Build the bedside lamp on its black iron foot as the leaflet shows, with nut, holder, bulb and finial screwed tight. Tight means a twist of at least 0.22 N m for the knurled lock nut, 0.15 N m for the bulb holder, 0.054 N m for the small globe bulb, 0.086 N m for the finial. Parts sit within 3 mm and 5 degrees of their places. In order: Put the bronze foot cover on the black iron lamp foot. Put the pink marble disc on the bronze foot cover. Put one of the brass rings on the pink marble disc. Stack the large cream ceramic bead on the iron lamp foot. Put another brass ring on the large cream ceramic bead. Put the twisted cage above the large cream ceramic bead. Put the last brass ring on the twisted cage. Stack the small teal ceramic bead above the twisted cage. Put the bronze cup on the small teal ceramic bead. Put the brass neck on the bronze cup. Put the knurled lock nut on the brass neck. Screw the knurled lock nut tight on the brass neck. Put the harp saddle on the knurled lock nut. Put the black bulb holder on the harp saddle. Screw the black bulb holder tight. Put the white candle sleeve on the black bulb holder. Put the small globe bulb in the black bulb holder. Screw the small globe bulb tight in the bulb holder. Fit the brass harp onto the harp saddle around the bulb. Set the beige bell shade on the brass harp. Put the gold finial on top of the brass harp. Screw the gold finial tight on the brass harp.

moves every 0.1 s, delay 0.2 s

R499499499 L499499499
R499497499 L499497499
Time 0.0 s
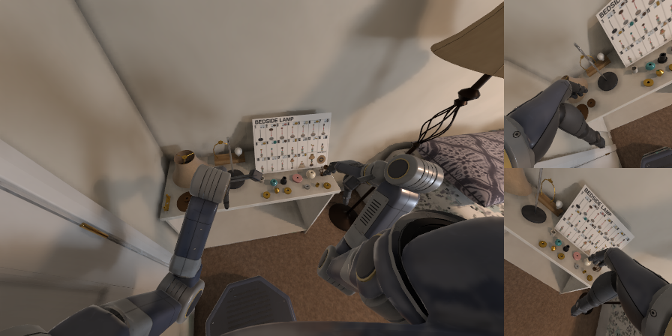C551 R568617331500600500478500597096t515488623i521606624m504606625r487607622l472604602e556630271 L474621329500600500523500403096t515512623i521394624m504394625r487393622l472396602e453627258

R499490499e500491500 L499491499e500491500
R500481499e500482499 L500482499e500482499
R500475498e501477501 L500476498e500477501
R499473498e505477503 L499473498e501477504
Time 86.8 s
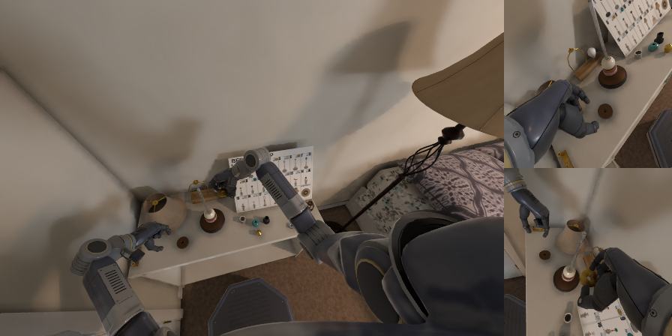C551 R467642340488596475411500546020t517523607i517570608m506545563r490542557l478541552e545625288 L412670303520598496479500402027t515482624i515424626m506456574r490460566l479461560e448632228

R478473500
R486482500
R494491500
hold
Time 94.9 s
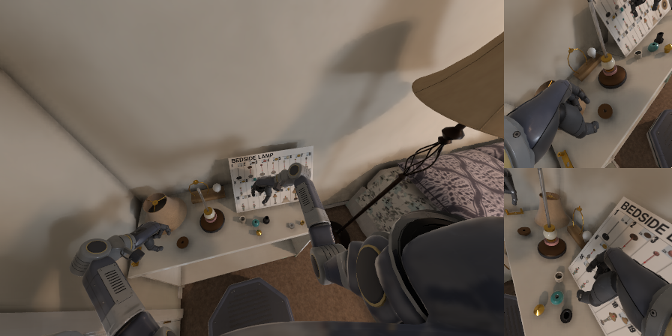C551 R505669349474592470423500564028t515517625i515575625m506543574r490541566l478539560e552630274 L412670303520598496479500402027t515482624i515424626m506456574r490460566l479461560e448632228

R551502498500506499500
R552502497500506499500
R552502497500506499500i499502500
R551502498500506499500
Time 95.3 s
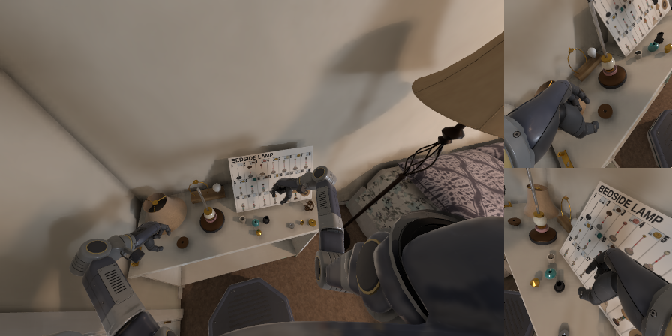C551 R531670349472592473431500572020t515522625i516571625m506543574r490540566l479539559e554630270 L411670303520598496479500402027t515482624i515424626m506456574r490460566l479461560e447632228

R551501498500506499500
R551501498500506499500
R549503498501506499500e517495507
R545505499501506500500
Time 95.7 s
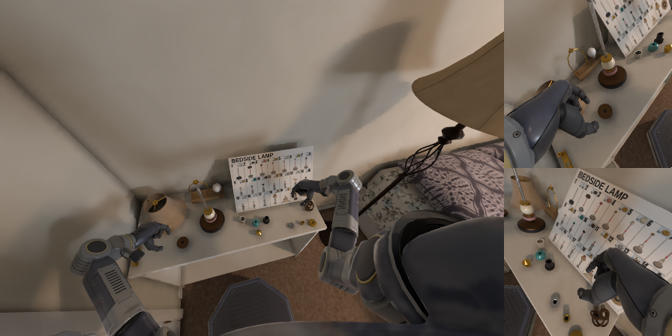C551 R551671348470592476437500578023t515521625i515573625m506543574r490540566l479539559e557630272 L411670303520598496479500402027t515482624i515424626m506456574r490460566l479461560e447632228

R530510504500504500500
R513514508500502499500
R504511506
R500504502
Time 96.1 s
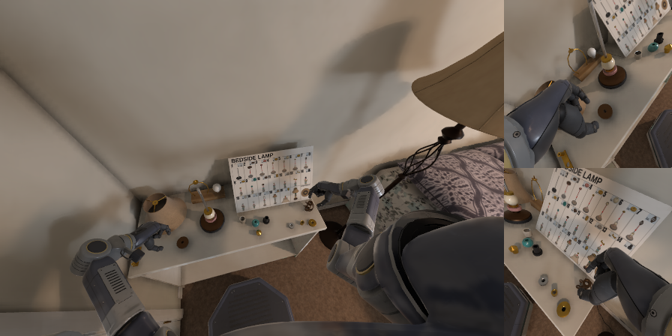C551 R572674349468592479445499583023t515521625i515573625m506543574r490540566l479539559e564627275 L411670303520598496479500402027t515482624i515424626m506456574r490460566l479461560e447632228

hold
hold
hold
hold
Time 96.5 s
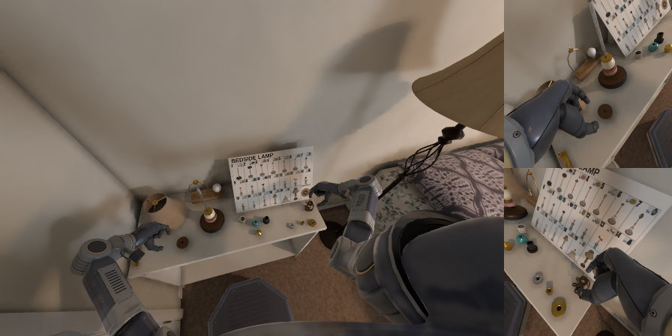C551 R573677350469593480446500584023t515521625i515573625m506543575r490540566l479539559e565627277 L411670303520598496479500402027t515482624i515424626m506456574r490460566l479461560e447632228

hold
hold
R499499499
R498499499
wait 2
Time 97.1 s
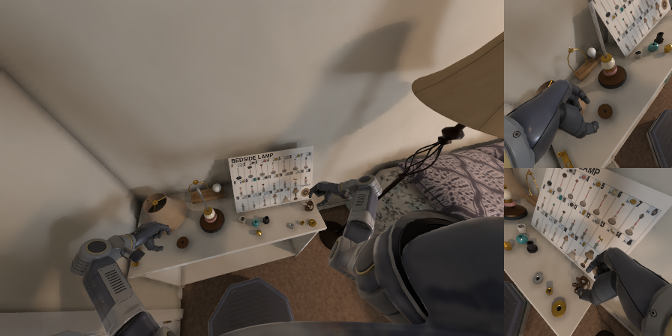C551 R573677350469593480446500584023t515521625i515573625m506543575r490540566l479539559e565627277 L411670303520598496479500402027t515482624i515424626m506456574r490460566l479461560e447632228

hold
R498505501
R496510503
R496513504
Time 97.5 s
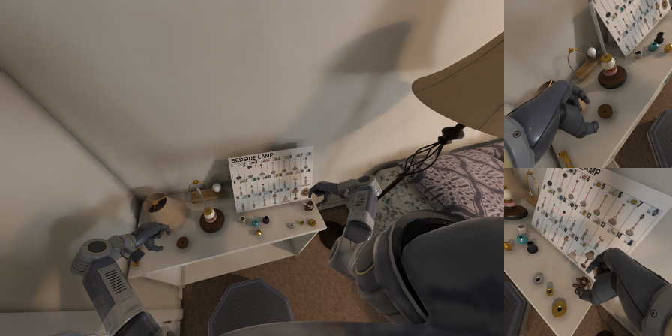C551 R573678351469593480446500584023t515521625i515573625m506543575r490540566l479539559e565627277 L411670303520598496479500402027t515482624i515424626m506456574r490460566l479461560e447632228

R498514503
R499514501
R499512499
R499507499
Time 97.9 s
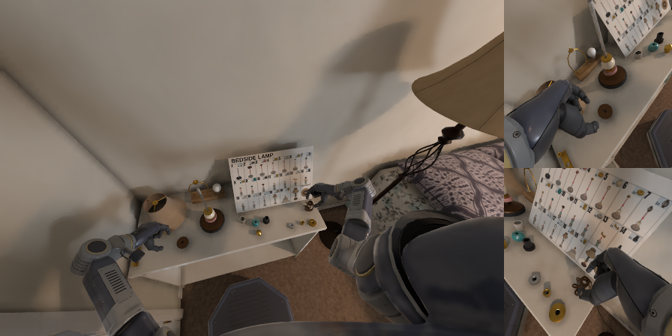C551 R571684352469593479445500584023t515521625i515573625m506543575r490540566l479539559e565626278 L411670303520598496479500402027t515482624i515424626m506456574r490460566l479461560e447632228

R500503499
hold
hold
hold
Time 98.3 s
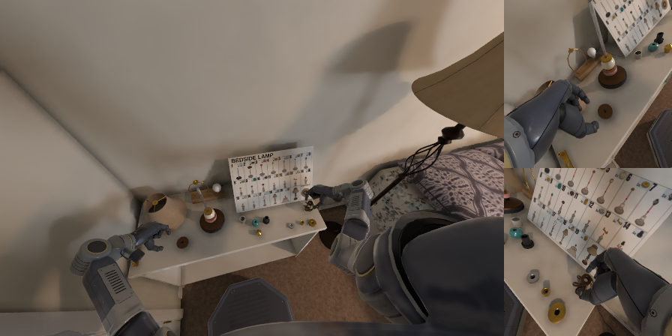C551 R571687352469593480445500584023t515521625i515573625m506543575r490540566l479539559e565626279 L411670303520598496479500402027t515482624i515424626m506456574r490460566l479461560e447632228

Rt500507500i500495500
hold
Ri500494500
Rt500506500i500494500
Rt500505500i500494500
Rt500505500i500494500
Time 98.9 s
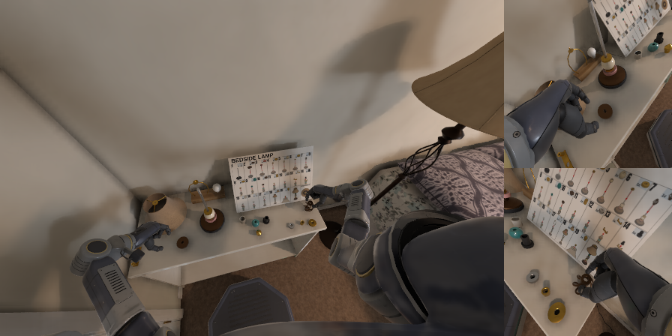C551 R571687352469593480446500584015t515526625i515570626m506543574r490540566l479539559e565626279 L411670303520598496479500402027t515482624i515424626m506456574r490460566l479461560e447632228

Rt500502499i500497499
Rt500507498i501493498m500500499r500500499l500500499
Rt501511496i502489496m500500497r500500497l500500497
Rt501513496i502489496
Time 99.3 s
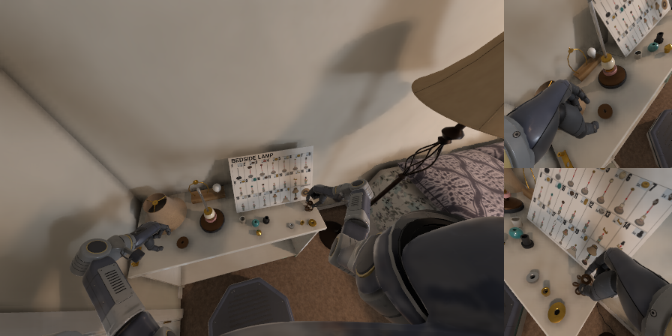C551 R571687352469593480446500584010t515529625i515565626m506543574r490540566l479539559e565626279 L411670303520598496479500402027t515482624i515424626m506456574r490460566l479461560e447632228

R499496499i502488497m500500497r500500497
R499489499m500500497r500500497l501501498
R498480499m500500497l501501498
R496471499m500500497r500500497l501501498
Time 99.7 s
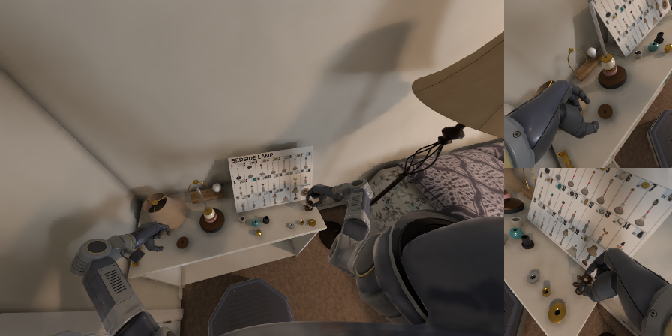C551 R571686352469593480446500584008t515531624i516564625m506543571r490540563l479539556e565626278 L411670303520598496479500402027t515482624i515424626m506456574r490460566l479461560e447632228

R486467498500501500500m500500497r500500497l500500498
R470467497
R457470495500502500500m500500497r500501497l500500498
R453472495
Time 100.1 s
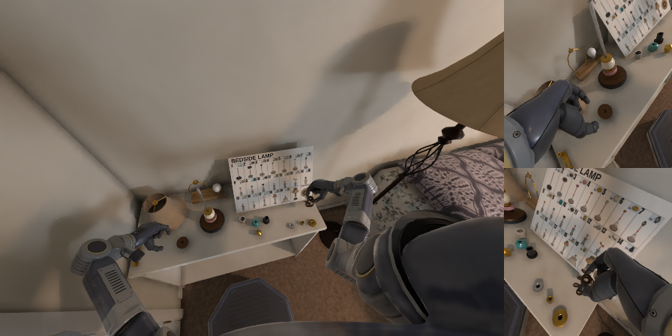C551 R568675352469593480446500584008t515531624i516564626m507544568r490540560l479540554e563627276 L411670303520598496479500402027t515482624i515424626m506456574r490460566l479461560e447632228

R453473495500502501500t502512497m500500497l500501498
R454473496499502501500
R454473496499502501500m500501498r499501499
R453473495500502501500
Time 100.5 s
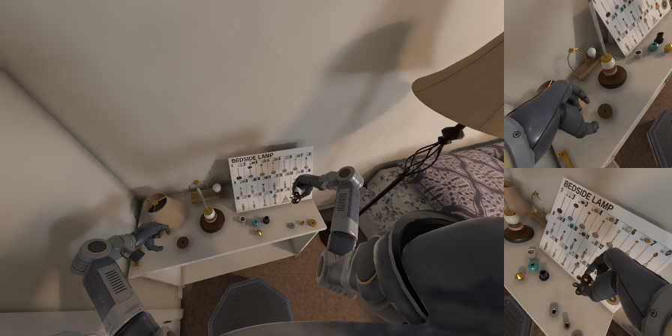C551 R546662350468593481449500586008t515531624i516564626m507544564r490541557l479541552e555631269 L412670303520598496479500402027t515482624i515424626m506456574r490460566l479461560e447632228

R453474495500502500500
R454473495500502500500r500502499l500501500
R454473495
R454473495500502501500
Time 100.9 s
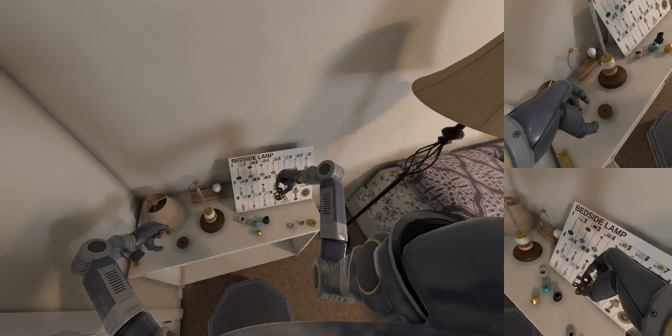C551 R525650349468593482452501588008t515531624i516564626m507545563r490542556l478541551e551631266 L411670303520598496479500402027t515482624i515424626m506456574r490460566l479461560e447632228

R454473495
R454473495500502500500
R454473496501502500500
R454473496501502501500e499494525
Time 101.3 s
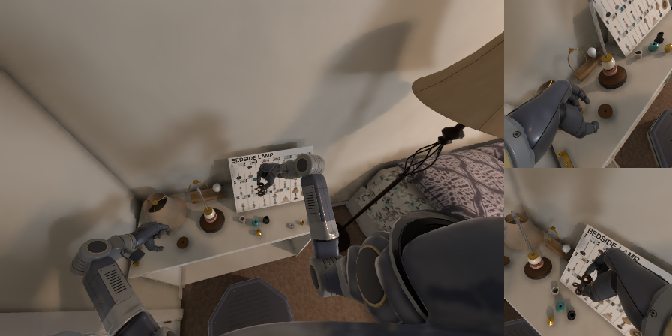C551 R505638347467593482454501589008t515531624i516564626m507545563r490543556l478542551e550631268 L412670303520598496479500402027t515482624i515424626m506456574r490460566l479461560e447632228

R454473495500502501500e497492530
R454473495500502500500e492489533
R454473495500502500500
R454473495500503500500
